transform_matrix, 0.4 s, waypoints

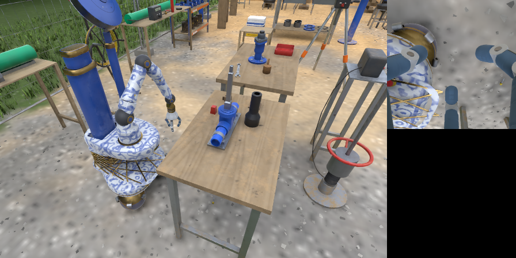R 192 328 405, 1 0 -100, 99 -15 1, 64, tips 0 -40 146, 34 20 147, -35 20 147. Base. Camera 879 -764 1433, -33 70 -64, 91 41 -2
matrix: 0.145 0.989 0.007 0.192 0.989 -0.145 0.004 0.328 0.005 0.006 -1.000 0.405; gripper: 0.064; thumb: 0.000 -0.040 0.146; index: 0.034 0.020 0.147; middle: -0.035 0.020 0.147
base: 0.000 0.000 0.000

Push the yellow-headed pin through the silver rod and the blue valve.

matrix: 0.145 0.989 0.007 0.192 0.989 -0.145 0.003 0.328 0.004 0.006 -1.000 0.301
